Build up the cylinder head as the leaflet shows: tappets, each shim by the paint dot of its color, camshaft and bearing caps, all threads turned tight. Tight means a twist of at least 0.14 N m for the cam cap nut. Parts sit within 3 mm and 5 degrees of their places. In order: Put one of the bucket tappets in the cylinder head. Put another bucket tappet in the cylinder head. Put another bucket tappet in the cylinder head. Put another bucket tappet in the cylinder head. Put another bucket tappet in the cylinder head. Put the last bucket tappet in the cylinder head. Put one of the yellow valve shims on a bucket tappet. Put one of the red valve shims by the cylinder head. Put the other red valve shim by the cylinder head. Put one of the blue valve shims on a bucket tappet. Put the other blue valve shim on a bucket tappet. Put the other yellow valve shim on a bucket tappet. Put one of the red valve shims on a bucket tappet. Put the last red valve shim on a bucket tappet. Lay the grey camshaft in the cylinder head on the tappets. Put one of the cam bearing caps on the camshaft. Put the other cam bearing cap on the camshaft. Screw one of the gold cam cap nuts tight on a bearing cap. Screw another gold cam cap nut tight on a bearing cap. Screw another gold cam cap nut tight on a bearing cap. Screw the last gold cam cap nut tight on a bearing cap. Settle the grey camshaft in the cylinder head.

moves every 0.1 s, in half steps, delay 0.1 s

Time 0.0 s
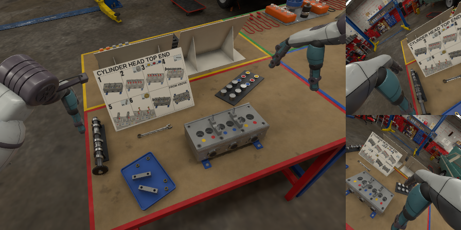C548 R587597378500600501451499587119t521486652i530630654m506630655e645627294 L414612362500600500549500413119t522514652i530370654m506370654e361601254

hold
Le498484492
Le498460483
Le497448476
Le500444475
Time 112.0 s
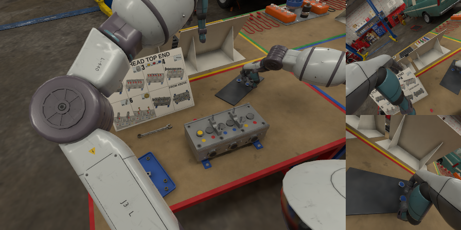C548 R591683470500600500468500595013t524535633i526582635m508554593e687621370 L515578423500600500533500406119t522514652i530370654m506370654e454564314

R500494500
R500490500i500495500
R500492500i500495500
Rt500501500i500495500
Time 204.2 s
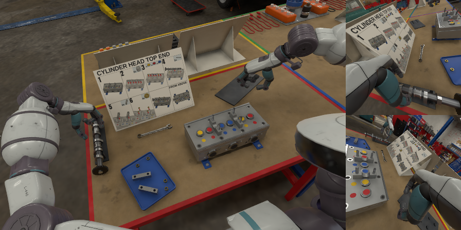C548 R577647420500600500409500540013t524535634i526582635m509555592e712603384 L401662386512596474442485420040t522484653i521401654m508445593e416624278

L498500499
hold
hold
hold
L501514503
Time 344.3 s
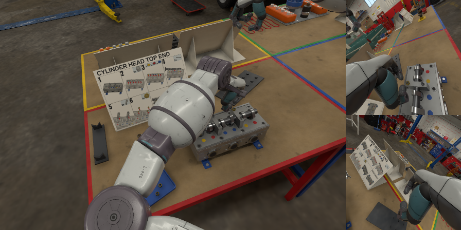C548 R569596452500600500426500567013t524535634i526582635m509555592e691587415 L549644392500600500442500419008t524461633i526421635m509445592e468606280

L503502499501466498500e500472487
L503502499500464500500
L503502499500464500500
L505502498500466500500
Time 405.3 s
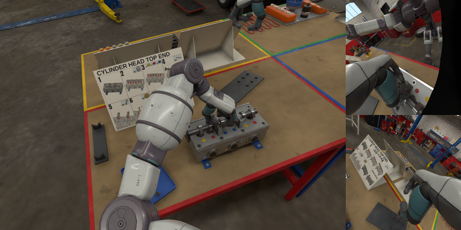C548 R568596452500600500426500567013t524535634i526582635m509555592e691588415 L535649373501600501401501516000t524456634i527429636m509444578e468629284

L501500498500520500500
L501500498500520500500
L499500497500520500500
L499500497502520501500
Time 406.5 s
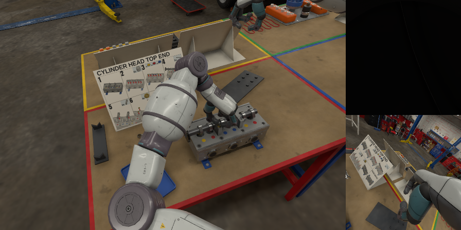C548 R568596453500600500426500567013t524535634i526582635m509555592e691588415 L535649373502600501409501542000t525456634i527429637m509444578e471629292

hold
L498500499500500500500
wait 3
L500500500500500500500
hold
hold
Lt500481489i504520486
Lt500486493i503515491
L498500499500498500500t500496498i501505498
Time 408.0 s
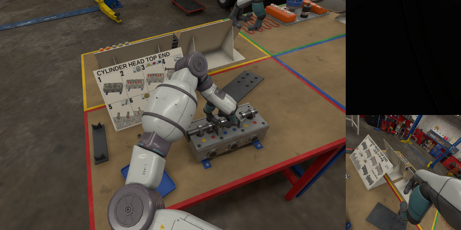C548 R568596452500600500426500567013t524535634i526582635m509555592e691588415 L535648373501600501408501539000t524457634i527429637m509444578e471629291

L500500500500492500500t500504500i499496500m500500502
Lt500505499i499494499m500501506
Lt499503500i499496499m500500507
Lt500501500m500500507
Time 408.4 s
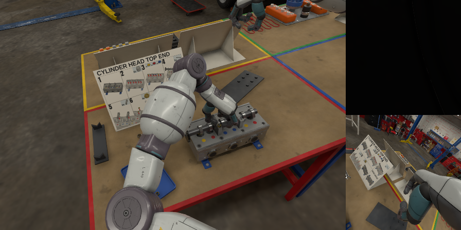C548 R568596452500600500426500567013t524535634i526582635m509555592e691588415 L535648373501600500406501534006t524461634i527423636m509445582e470629289

Lm500500507
Lm500501506
Lm500501505
L502500501
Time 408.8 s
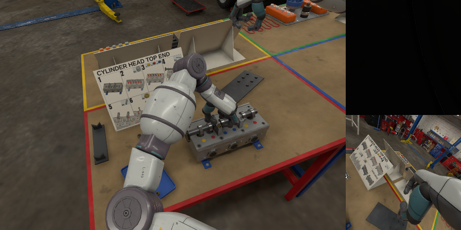C548 R568596452500600500426500567013t524535634i526582635m509555592e691588415 L535648372501600500406501534007t524461634i526423636m509445590e470629289

L504500500
hold
hold
L498496499
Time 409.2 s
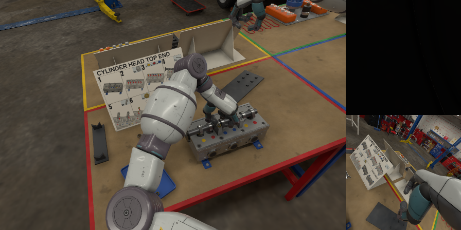C548 R568596452500600500426500567013t524535634i526582635m509555592e691588415 L535648373501600500406501534007t524461634i526423636m509446592e470629290

L492482498500494500500t500503499i500497499
L486466497500486500500
L480466494500476500500e486480467
L475474491500468500500t500501500e483482457
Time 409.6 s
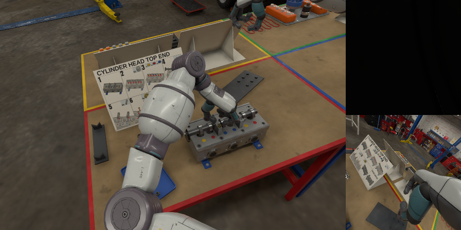C548 R568596452500600500426500567013t524535634i526582635m509555592e691588415 L534645372501600500404501529010t524463633i526420635m509446592e469628288

L471480491500464500500e480488448
L469482490501462498500e481490447
L468486492501462498500e482494445
L468484492500462500500e484490446
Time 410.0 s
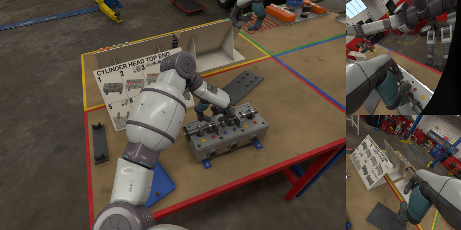C548 R568596452500600500426500567013t524535634i526582635m509555592e691588415 L528640370501600500400501503011t524464633i526420635m509446592e465624278

L467488489500462500500e486492447
L466486491500464500500e487492448
L466488491501464498500e489492449
L467492489501464498500e490492447
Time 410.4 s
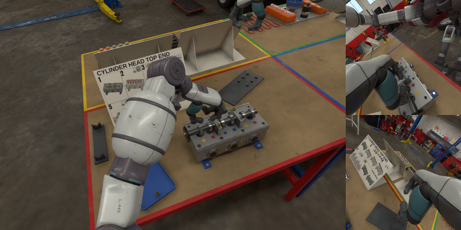C548 R568596452500600500426500567013t524535634i526582635m509555592e691588415 L520636368501600500404501472011t524464633i526420635m509446592e462622264

L466492491500462500500
L466492491500462500500
L466494491500464500500
L465496490502464501500
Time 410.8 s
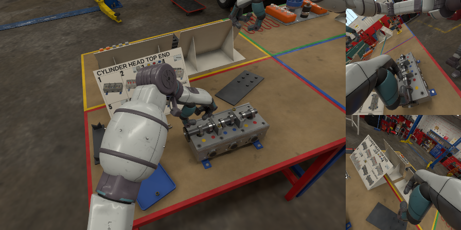C548 R568596452500600500426500567013t524535634i526582635m509555592e691588415 L513635366501600500414501449011t524464633i526420635m509446592e461621256

L465500490502464501500
L465502490500462500500e497494451
L465504490500462500500e499490452
L466506491500464500500e500492454
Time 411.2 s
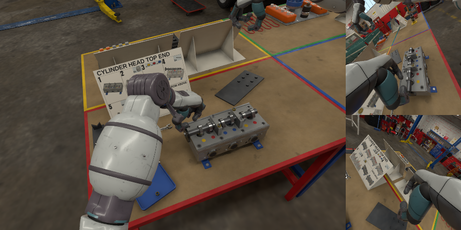C548 R568596452500600500426500567013t524535634i526582635m509555592e691588415 L505634364501600500432501427011t524464633i526420635m509446592e460620245

L466504491502464501500
L467508489500462500500
L466510491500462500500
L466512491502464501500
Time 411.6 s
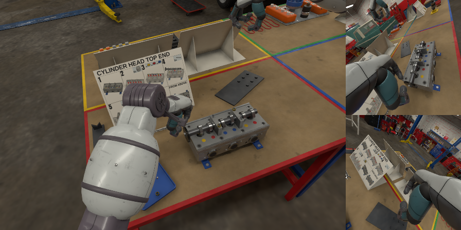C548 R568596452500600500426500567013t524535634i526582635m509555592e691588415 L497636362501600500459501409011t524464633i526420635m509446592e460618234

L466514491502464501500
L468514492500464500500
L470516493499464502500e503494474
L470516493499462502500e503494474
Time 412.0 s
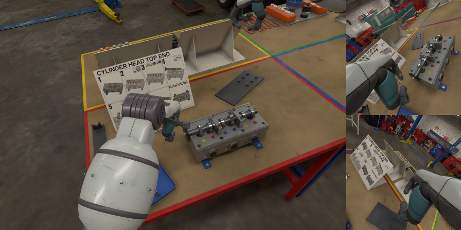C548 R568596452500600500426500567013t524535634i526582635m509555592e691588415 L490639360501600501485501401011t524464633i526420635m509446592e461618227

L471516491500462500500e503498474
L469518490500464500500
L470518493499464502500
L472520494499464502500
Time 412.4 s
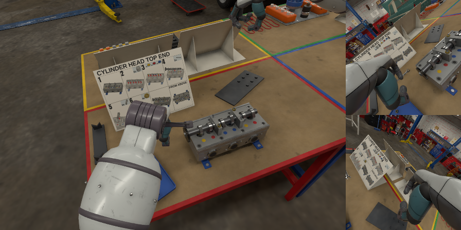C548 R568596452500600500426500567013t524535634i526582635m509555592e691588415 L483643358502600501514500401011t524464633i526420635m509446592e461618223

L470520493499464502500
L471520491499462502500
L473520492499462502500
L473520492500464500500e500498496
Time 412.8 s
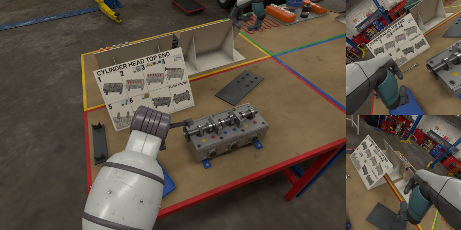C548 R568596452500600500426500567013t524535634i526582635m509555592e690588415 L477647357501600500538500408011t524464633i526420635m509446592e461619222

L473522492500464500500e501496503
L474522493499462502500
L474524493499462502500
L473524495499464502500
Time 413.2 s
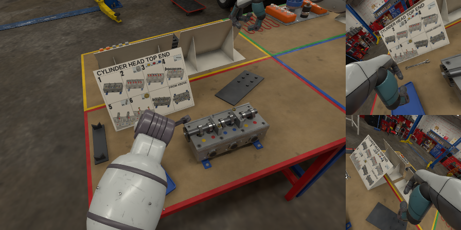C548 R568596452500600500426500567013t524535634i526582635m509555592e691588415 L471651355502600501563500422011t524464633i526420635m509446592e461619222

L474526493499464502500
L476526494499464502500
L476526494497464501500e498498521
L479526493497462501500
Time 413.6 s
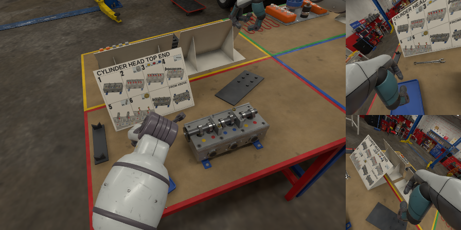C548 R568596452500600500426500567013t524535634i526582635m509555592e690588415 L465657353501600501582500442011t524464633i526420635m509446592e461621225

L479526493499462502500
L478528495499464502500
L478530495497464501500
L480530494497464501500
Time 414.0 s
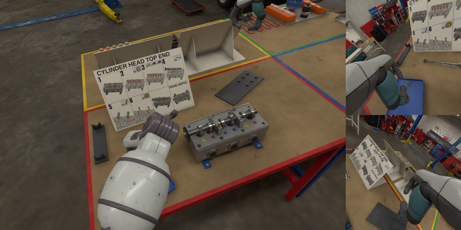C548 R568596452500600500426500567013t524535634i526582635m509555592e691588415 L460663352501600501595499468011t524464633i526420635m509446592e460622229

L480530494498462499500e498502529
L480530494498462499500
L480528494499464502500
L482532495499464502500
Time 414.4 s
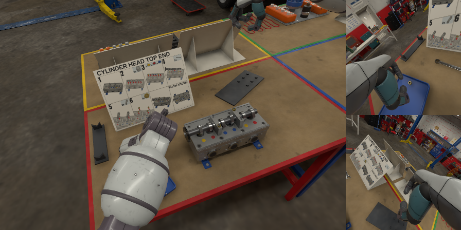C548 R568596452500600500426500567013t524535634i526582635m509555592e691588415 L456669350502600501600498496011t524464633i526420635m509446592e460623235

L482532495497462501500
L484532496497464501500
L488538498497474501500
L492540498500486500500e501510512
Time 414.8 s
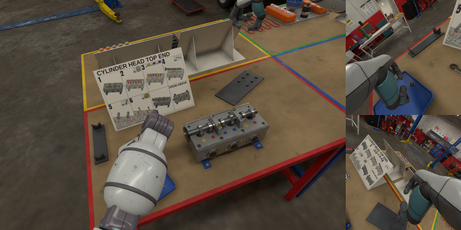C548 R568596452500600500426500567013t524535634i526582635m509555592e691588415 L452676349501600501597499524011t524464633i526420635m509446592e460626241

L495528497500494500500
hold
hold
hold
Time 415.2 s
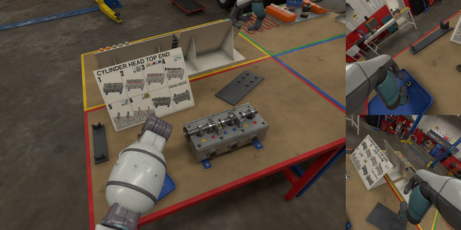C548 R568596452500600500426500567013t524535634i526582635m509555592e691588415 L450682349501600501595499530011t524464633i526420635m509446592e460628243

hold
L500504504
L498506508
L497506510
L498506508
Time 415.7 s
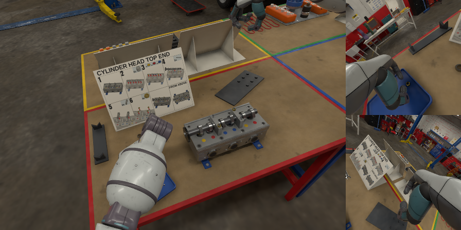C548 R568596452500600500426500567013t524535634i526582635m509555592e691588415 L450682350501600501595499530011t524464633i526420635m509446592e460628244

L498508508
L499510506499500502500
L500510504
L501510503
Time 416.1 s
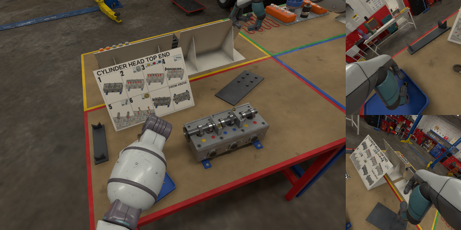C548 R568596452500600500426500567013t524535634i526582635m509555592e691588415 L450684351501600500595499530011t524464633i526420635m509446592e460629245

L499510502
L500508500
L500506500
L500506500
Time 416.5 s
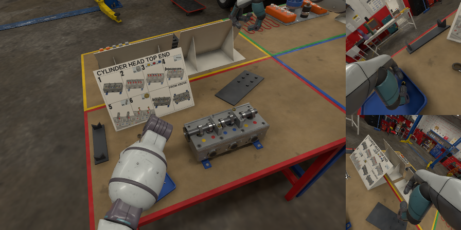C548 R568596452500600500426500567013t524535634i526582635m509555592e691588415 L450686352500600500595500530011t524464633i526420635m509446592e460630246

L500506500
L500500500i500500501
hold
hold
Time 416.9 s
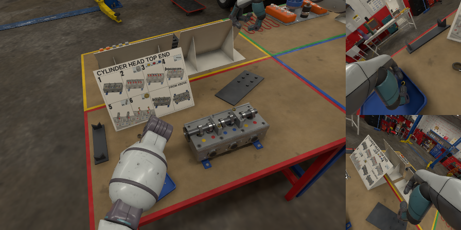C548 R568596452500600500426500567013t524535634i526582635m509555592e691588415 L450686352500600500595500530011t524464633i526420635m509446592e460630246

hold
Li499500501
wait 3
L500504500
hold
Li500499500
hold
Li499499501
Lt500499500i500500501
Lt500496500i500504500
Li501505500
Lt500496500
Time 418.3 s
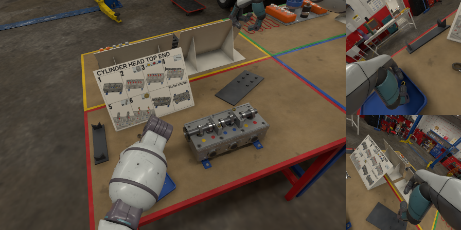C548 R568596452500600500426500567013t524535634i526582635m509555592e691588415 L450686352500600500595500530006t524461633i526423635m509446592e460630246

Li501504501
Lt500498500i500504501
Lt500497500i500504501
Lt500497500i500504500
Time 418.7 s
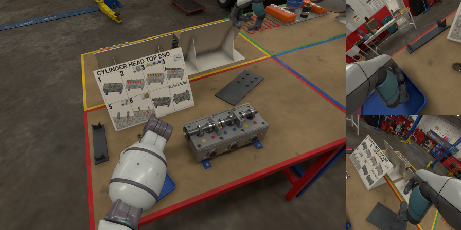C548 R568596452500600500426500567013t524535634i526582635m509555592e691588415 L450686352500600500595500530002t524459633i527428635m509446592e460630246

Lt500501500i500500501
Lt500499499i500501499m500500499
L500502500t500498499i500502499m500500496
L504490500t500497499
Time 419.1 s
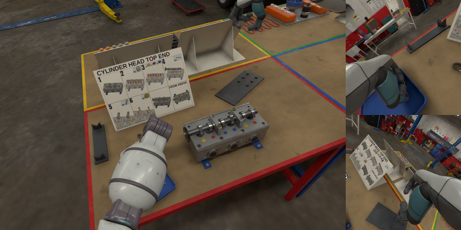C548 R568596452500600500426500567013t524535634i526582635m509555592e691588415 L450686352500600500595500530001t524458633i527429635m509445592e460630246

L508474502t500497499i500503499m500500496
L520456504500502500500t500497499m500500496e500478504
L536446508500506500500t501496499i501504499m500500496e501454512
L554438513500518500500m500500496e502430505
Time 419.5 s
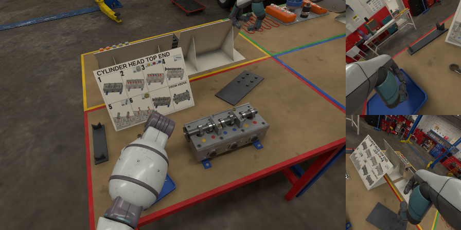C548 R568596452500600500426500567013t524535634i526582635m509555592e691588415 L454678353500600500596500528000t524457633i527430635m509445586e460625247

L569434515500528500500m500500496e503438504
L576430516500534500500m500500496e503454504
L576436516498536499500t500496498e503470506
L575434518499536497500m500499497e506466510
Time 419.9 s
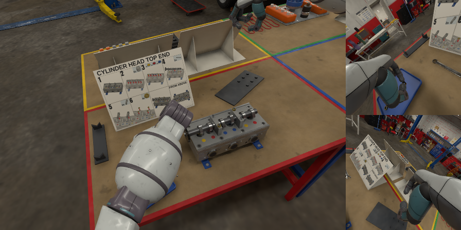C548 R568596452500600500426500567013t524535634i526582635m509555592e690588415 L470664356499600500600501504000t524457633i528430636m509445581e460614248

L577436517499536497500
L579438518501536498500
L581440519501536498500
L583444520501536498500e509470525
